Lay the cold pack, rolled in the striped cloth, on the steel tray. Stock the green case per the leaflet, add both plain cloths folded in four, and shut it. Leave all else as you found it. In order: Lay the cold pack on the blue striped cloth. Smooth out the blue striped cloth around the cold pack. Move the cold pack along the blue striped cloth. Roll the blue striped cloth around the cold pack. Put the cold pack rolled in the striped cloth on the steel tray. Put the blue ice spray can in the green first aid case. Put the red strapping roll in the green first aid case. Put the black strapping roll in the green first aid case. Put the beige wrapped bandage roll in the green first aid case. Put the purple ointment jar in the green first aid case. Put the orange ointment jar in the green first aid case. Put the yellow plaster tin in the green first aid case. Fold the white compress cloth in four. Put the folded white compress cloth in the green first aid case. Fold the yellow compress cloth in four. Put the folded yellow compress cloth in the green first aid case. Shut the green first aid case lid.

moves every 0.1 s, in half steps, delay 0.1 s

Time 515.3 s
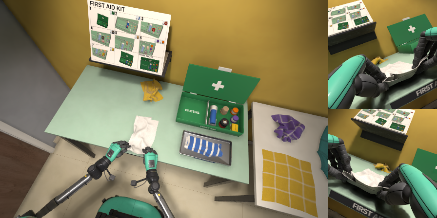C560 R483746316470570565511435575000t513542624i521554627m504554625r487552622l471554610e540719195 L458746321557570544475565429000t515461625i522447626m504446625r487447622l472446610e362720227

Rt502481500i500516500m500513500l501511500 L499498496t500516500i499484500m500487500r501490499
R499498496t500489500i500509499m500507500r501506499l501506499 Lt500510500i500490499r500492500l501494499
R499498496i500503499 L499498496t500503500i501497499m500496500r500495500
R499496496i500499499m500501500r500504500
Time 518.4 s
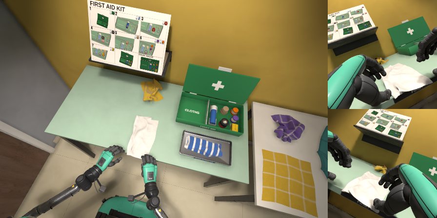C560 R483736299472571565510435575043t515518624i521576625m504576625r487576622l473578609e547713182 L452734308553575541473560425043t515482624i521424625m504424625r487424622l472421610e348710228

R510502478512508486500r500511500e485504467 L525468532489492525500t500518500i500482500m500482500r500484500l501488498
R510502478514510485500t500495500e482506466 L527472531488492527500t500516500i500482500m500482500r500481500l500488496
R510502478514508485500l500501500 L530476532488492527500t500515499i500484499m500483500r500484500l500489495
R510504478514508485500l500501500 L530480532487492525500t500511499l500492496
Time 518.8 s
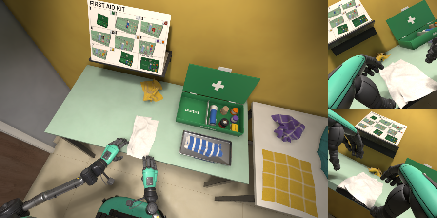C560 R485737294483567572506427569068t515505624i521588625m504588625r487588622l472589609e545714175 L457729315536586537468548419088t515504624i522400626m504402626r487403622l473404607e355710245

R511504482514508485500l500502500 L530484534489492525500r500493499l499493496
R511504484514508485500 L531490536489490525500
R511504484513508487500 L533494537486490521500
R511504484513508489500 L536496539485492518500
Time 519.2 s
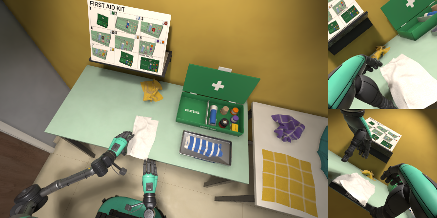C560 R488737291493561579502421561068t515505624i521588625m504589625r487589622l473590609e543714171 L462727321519593532466537414096t515512623i521396625m504394626r487395622l473400604e367712255

R511508484516506492500 L540502544483492512500
R512512486520504496500 L541510548482492508500
R513516487523504499500 L544518551481492506500
R513518487523504499500 L545524553483490506500e573478535
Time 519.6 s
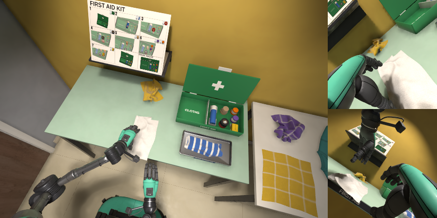C560 R491739287501550587500413550068t515505624i521588625m504589625r487589622l473589609e543713170 L471728331507598518468519407096t515512623i521396625m504394625r487394621l472399604e387710266

R513522487521504499500 L542528550483490506500
R513526487521504499500 L535530543483492506500
R513528489521504499500 L525534532485492505500
R511526490519504500500 L516538522489492504500
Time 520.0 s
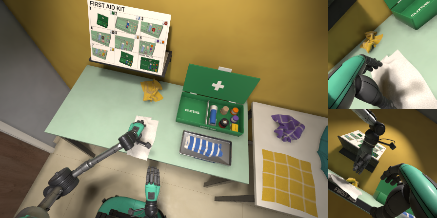C560 R494743285504535594501406535068t515505624i521588625m504589625r487589622l473589609e542715173 L479734340501600504474505404096t515512623i521396625m504394625r487394621l472399604e401705272

R506516494513502500500 L509548514492496501500
L504552507
L501536502
L500512500
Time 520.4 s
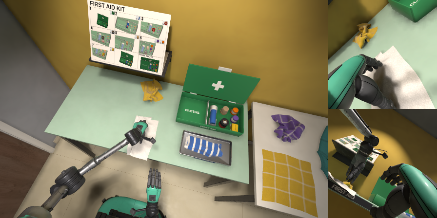C560 R495746284505527596501404527068t515505624i521588625m504589625r487589622l473589609e541716174 L481744343500600499476499403096t515512623i521396625m504394625r487394621l472399604e405705271

R500500500
hold
L498502501
L498508501
